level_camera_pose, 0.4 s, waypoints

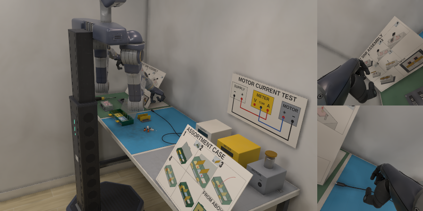R 24 713 1871, 3 100 7, 95 -5 30, 13, tips 17 27 107, 17 67 108, 6 44 74, -10 40 66, -22 39 59. L -245 549 2151, 10 94 33, -83 26 -49, 12, tips 17 -28 106, 17 -66 108, 6 -43 74, -10 -41 66, -22 -39 59. Base. Camera 811, 2 36 93, 100 -4 0
R506678718503600507595495530013t500500500i500500500m500500500r500500500l500500500 L439637788510594533417526451012t500500500i500500500m500500500r500500500l500500500 B500500500

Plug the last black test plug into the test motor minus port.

R499688733500600500588500548013i500501500 L439637788510594533417526451013t500501501i500499500l500499499
